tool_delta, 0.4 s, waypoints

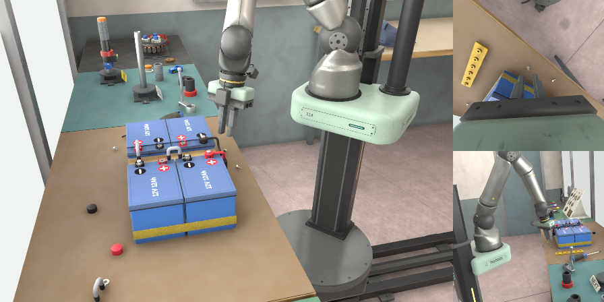R -5 467 920, -12 98 -14, 83 3 -55, 17. Camera 1312, 0 50 87, 100 1 0

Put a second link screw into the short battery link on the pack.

R514499550498503501500
